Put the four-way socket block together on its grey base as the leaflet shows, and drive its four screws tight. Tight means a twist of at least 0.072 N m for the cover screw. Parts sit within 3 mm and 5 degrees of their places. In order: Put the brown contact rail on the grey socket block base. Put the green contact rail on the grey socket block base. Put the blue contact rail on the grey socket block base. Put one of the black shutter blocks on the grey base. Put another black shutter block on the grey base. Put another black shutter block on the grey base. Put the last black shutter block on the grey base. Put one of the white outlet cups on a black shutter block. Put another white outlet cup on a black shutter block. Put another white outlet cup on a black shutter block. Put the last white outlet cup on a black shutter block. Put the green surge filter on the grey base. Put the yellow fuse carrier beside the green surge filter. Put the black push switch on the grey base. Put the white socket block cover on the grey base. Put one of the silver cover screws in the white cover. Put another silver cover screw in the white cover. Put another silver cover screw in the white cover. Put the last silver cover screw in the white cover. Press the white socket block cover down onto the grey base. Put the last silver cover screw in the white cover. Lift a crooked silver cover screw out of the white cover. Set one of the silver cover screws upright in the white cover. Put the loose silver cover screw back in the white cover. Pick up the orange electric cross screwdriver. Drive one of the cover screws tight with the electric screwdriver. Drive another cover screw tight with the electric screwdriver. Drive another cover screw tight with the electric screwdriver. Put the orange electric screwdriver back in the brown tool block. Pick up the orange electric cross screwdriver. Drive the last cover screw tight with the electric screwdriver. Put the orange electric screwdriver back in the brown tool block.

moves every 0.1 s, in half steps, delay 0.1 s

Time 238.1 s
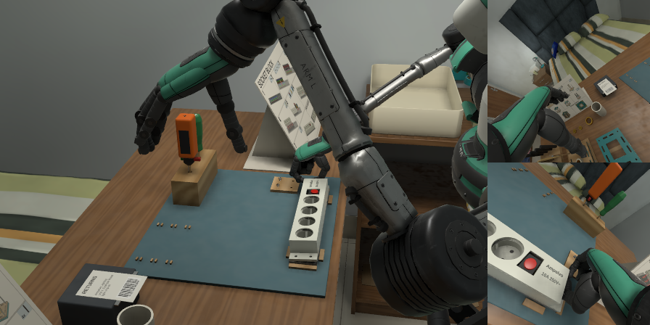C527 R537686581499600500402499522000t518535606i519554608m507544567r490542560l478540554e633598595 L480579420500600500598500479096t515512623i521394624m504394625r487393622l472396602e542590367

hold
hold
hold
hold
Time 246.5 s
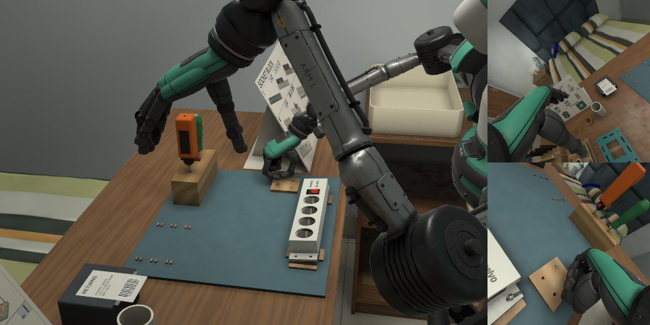C527 R519691596500600500401500485000t518535607i519553608m506544566r490541559l478541554e616604595 L480580420500600500598500479096t515512623i521394624m504394625r487393622l472396602e542590367

R500480500
R502464499500498500500
R501446494500494500500
R501430486500486500500
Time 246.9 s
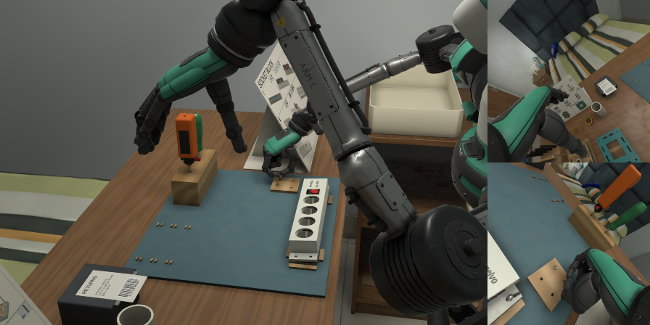C527 R519687596500600500401500484000t518535607i519553609m506544566r490541559l478541554e617603595 L480580421500600500598500479096t515512623i521394624m504394625r487393622l472396602e541590367

R501420473500476500500
R501422460500466500500
R502434449500456500500
R504446442499450498500
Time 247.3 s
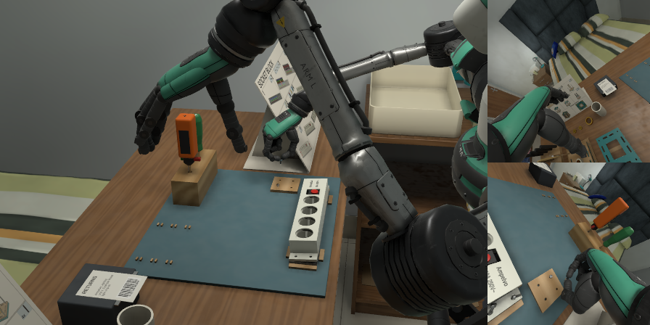C527 R519673591500600500405500470000t518535607i519553609m506544566r490541559l478541554e621600595 L480579420500600500598500479096t515512623i521394624m504394625r487393622l472396602e541590367

R506456441499448498500
R504466439497446500500e476494499
R503472438497446500500
R503476438500446500500
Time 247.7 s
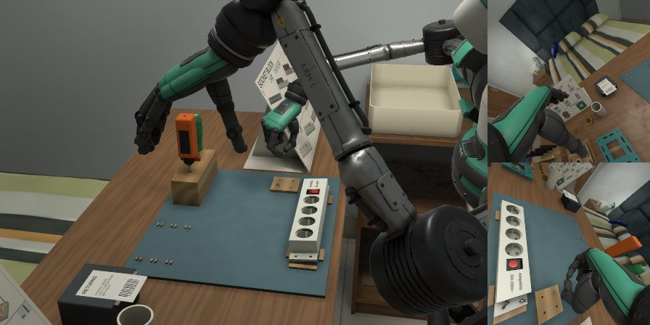C527 R520663580500600500421500439000t518535607i519553609m506544566r490541559l478541554e619599595 L480580421500600500598500478096t515512623i521394624m504394625r487393622l472396602e542590367

R503482435500444500500
R503484438499444498500
R503486438499446498500
R503488438500446500500
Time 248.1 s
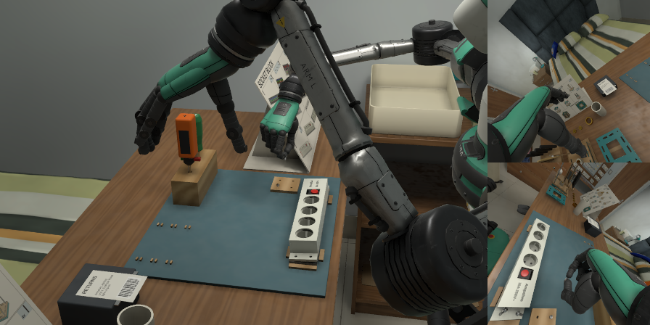C527 R520659567500600500450500413000t518535607i519553609m506544566r490541559l478541554e611599595 L480580420500600500598500479096t515512623i521394624m504394625r487393622l472396602e542590367

R505490437500444500500e449500488
R505492437499444498500
R505492437499446498500
R502492436500446500500
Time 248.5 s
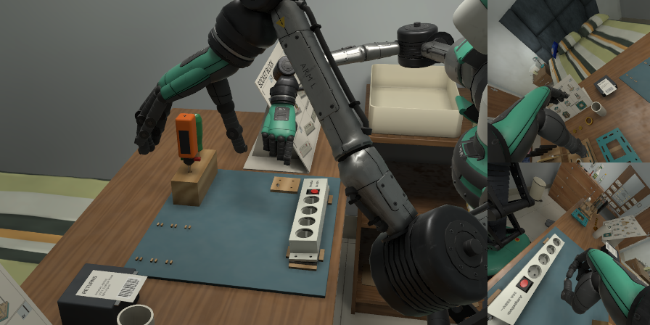C527 R521657554500600500486500401000t518535607i519553609m506544566r490541559l478541554e601600593 L480580420500600500598500479096t515512623i521394624m504394625r487393622l472396602e541590368

R503494435500446500500
R505496437500444500500
R505496437500444500500
R503498438500444500500e439498464
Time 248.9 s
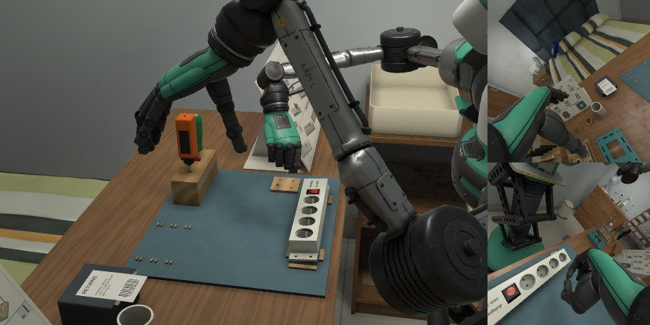C527 R521656541500600500524500403000t518535607i519553609m506544566r490541559l478541554e590601588 L480579421500600500598500479096t515512623i521394624m504394625r487393622l472396602e541590368

R502500436500446500500
R505504437500446500500
R506508435500446500500
R505512437502446499500
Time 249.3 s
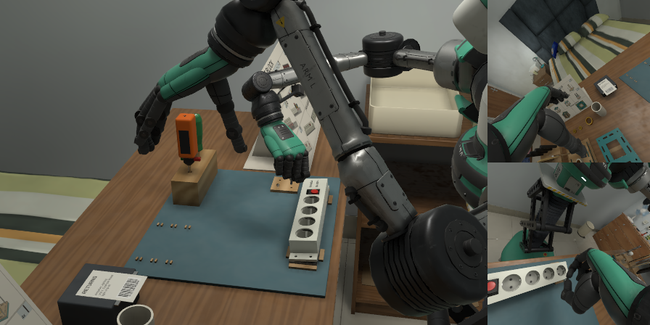C527 R521656529500600499559500420000t518535607i519553609m506544566r490541559l478541554e578602581 L480580421500600500598500479096t515512623i521394624m504394625r487393622l472396602e542590368

R503518438502446499500e444504445
R503526438500446500500e446504441
R503536441500448500500
R504550445500454500500
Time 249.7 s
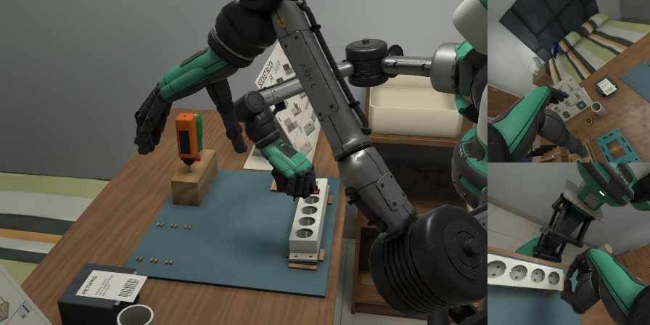C527 R522660516500600500585500447000t518535607i519553609m506544566r490541559l478541554e567603570 L480580420500600500598500479096t515512623i521394624m504394625r487393622l472396602e541590368

R505570452500460500500
R503578466500470500500
R502578480500482500500
R499566493e496524480
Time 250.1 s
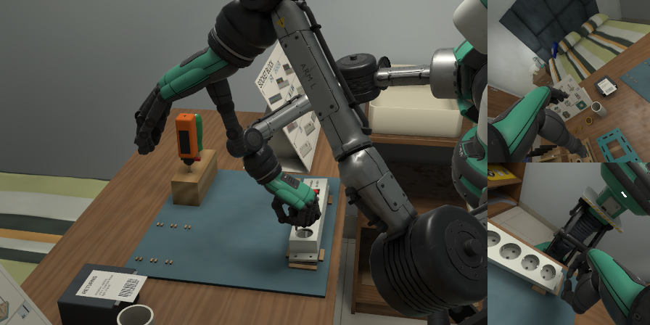C527 R523673506501600500596499474000t518535607i519553609m506544566r490541559l478541554e560609559 L480580420500600500598500479096t515512623i521394624m504394625r487393622l472396602e542590368

R500554500e501520489
R500536500e501512494
hold
hold
